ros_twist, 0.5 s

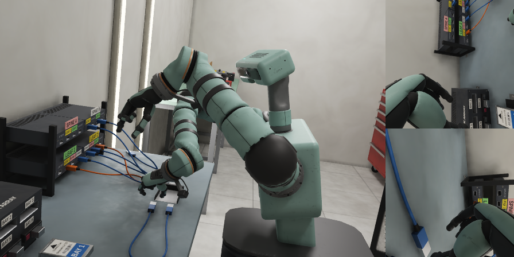R 426 75 58, 4 -59 -81, 100 6 0, 26, tips 13 12 104, 13 66 105, 6 37 62. L 447 345 314, 28 41 -87, -82 57 0, 26, tips 13 -13 104, 13 -66 106, 5 -37 63. Base. Camera 204 1256 561, 10 -97 -23, -98 -13 11

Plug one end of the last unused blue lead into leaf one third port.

right_twist: {linear: {x: 0.000, y: -0.002, z: -0.042}, angular: {x: 0.00, y: 0.00, z: 0.00}}
right_gripper: {position: 0.019}
right_thumb: {thumb_x: 0.000, thumb_y: 0.012, thumb_z: 0.000}
right_index: {index_x: -0.002, index_y: -0.008, index_z: 0.000}
right_middle: {middle_x: 0.000, middle_y: 0.000, middle_z: 0.000}
left_twist: {linear: {x: 0.000, y: 0.000, z: 0.000}, angular: {x: 0.00, y: 0.00, z: 0.00}}
left_gripper: {position: 0.026}
left_thumb: {thumb_x: 0.000, thumb_y: 0.000, thumb_z: 0.000}
left_index: {index_x: 0.000, index_y: 0.000, index_z: 0.000}
left_middle: {middle_x: 0.000, middle_y: 0.000, middle_z: 0.000}
cmd_vel: {linear: {x: 0.000, y: 0.000}, angular: {z: 0.000}}
